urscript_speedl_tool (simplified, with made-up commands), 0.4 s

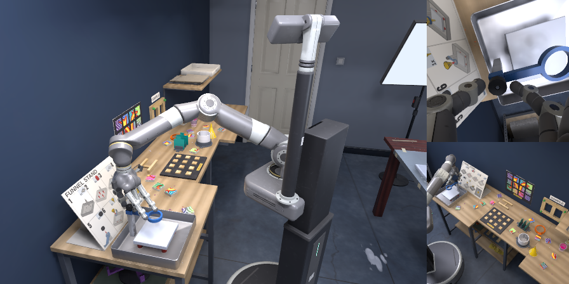R -353 778 999, 0 100 0, 85 0 -53, 40, tips 0 -33 176, 30 123 159, 0 31 178, -30 125 157. Base. Camera 951, 0 43 90, 100 -1 0

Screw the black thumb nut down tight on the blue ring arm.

speedl(in_tool([0.000, 0.000, 0.000, 0.00, -0.01, -0.69]), a=5)
rq_move(187)
set_thumb([0.000, 0.000, 0.000])
set_index([0.000, 0.000, 0.000])
set_middle([0.000, 0.000, 0.000])
set_ring([0.000, 0.000, 0.000])
set_base([0.000, 0.000, 0.000])
